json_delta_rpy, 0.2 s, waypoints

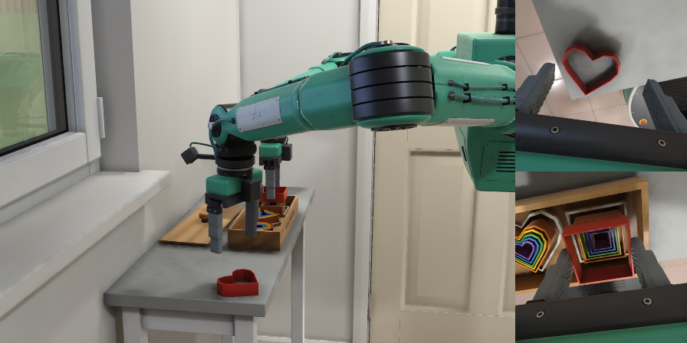R 562 -91 70, 0 -1 -100, 0 -100 1, 60. L 560 331 92, 3 -1 -100, -40 -92 0, 94. Base. Camera 296 1447 484, 19 -96 -23, -98 -19 -1

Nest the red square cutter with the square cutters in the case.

{"right": {"position": {"x": 0.6, "y": 0.4, "z": -4.8}, "rotation": {"roll": 0.2, "pitch": 0.0, "yaw": 0.0}, "grip": 0.45}, "left": {"position": {"x": -0.2, "y": 16.9, "z": -28.3}, "rotation": {"roll": 0.4, "pitch": 1.8, "yaw": -2.0}}, "base": {"forward": 0.0, "left": 0.1, "turn_left": 0.0}}
